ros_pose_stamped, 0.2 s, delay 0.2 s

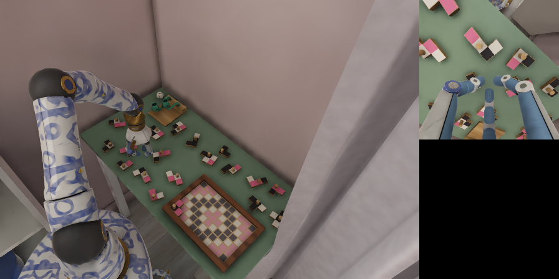R 514 -70 821, -1 0 -100, 69 73 -1, 18, tips 0 -17 146, 15 8 146, -15 9 146. Base. Camera -230 -248 1784, 64 -7 -77, -7 -100 3
pose: {position: {x: 0.5137, y: -0.0700, z: 0.8214}, orientation: {x: -0.370, y: -0.929, z: 0.004, w: 0.006}}
gripper: {position: 0.0179}
thumb: {thumb_x: 0.0000, thumb_y: -0.0169, thumb_z: 0.1463}
index: {index_x: 0.0148, index_y: 0.0083, index_z: 0.1461}
middle: {middle_x: -0.0146, middle_y: 0.0088, middle_z: 0.1464}
base: {forward: 0.0000, left: 0.0000, turn_left: 0.000}

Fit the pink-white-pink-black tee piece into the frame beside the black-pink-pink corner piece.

pose: {position: {x: 0.5862, y: -0.0312, z: 0.8194}, orientation: {x: -0.411, y: -0.912, z: 0.002, w: 0.001}}
gripper: {position: 0.0181}
thumb: {thumb_x: 0.0000, thumb_y: -0.0164, thumb_z: 0.1460}
index: {index_x: 0.0140, index_y: 0.0082, index_z: 0.1462}
middle: {middle_x: -0.0146, middle_y: 0.0089, middle_z: 0.1463}
base: {forward: 0.0002, left: 0.0000, turn_left: 0.000}
